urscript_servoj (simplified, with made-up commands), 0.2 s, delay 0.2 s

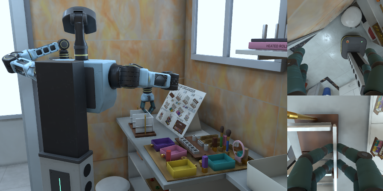R joints 77 32 -86 80 -102 84 -75, 544 -147 105, 4 0 -100, 56 -83 2, 0, tips 19 -8 131, 19 8 131, -19 8 130, -19 -8 130. L joints 146 82 -120 122 110 -107 131, 353 336 328, 0 0 -100, 0 -100 0, 112, tips 19 66 131, 19 -66 131, -19 -66 131, -19 66 131. Torso joints 739. Base. Camera -952 -696 568, 91 35 -21, 36 -93 -1
right: servoj([1.3506, 0.5579, -1.5032, 1.4046, -1.7764, 1.4612, -1.3096])
right: rq_move(255)
right: set_thumb([0.019, -0.008, 0.131])
right: set_index([0.019, 0.008, 0.131])
right: set_middle([-0.019, 0.008, 0.130])
right: set_ring([-0.019, -0.008, 0.130])
left: servoj([2.5464, 1.4340, -2.1018, 2.1349, 1.9138, -1.8725, 2.2895])
left: rq_move(0)
left: set_thumb([0.019, 0.066, 0.131])
left: set_index([0.019, -0.066, 0.131])
left: set_middle([-0.019, -0.066, 0.131])
left: set_ring([-0.019, 0.066, 0.131])
set_torso([0.739])
set_base([0.000, 0.000, 0.0000])

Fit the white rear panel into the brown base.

right: servoj([1.3496, 0.5627, -1.5021, 1.4116, -1.7786, 1.4560, -1.3074])
right: rq_move(244)
right: set_thumb([0.019, -0.012, 0.131])
right: set_index([0.019, 0.011, 0.131])
right: set_middle([-0.019, 0.011, 0.130])
right: set_ring([-0.019, -0.012, 0.130])
set_base([0.000, 0.000, -0.0002])
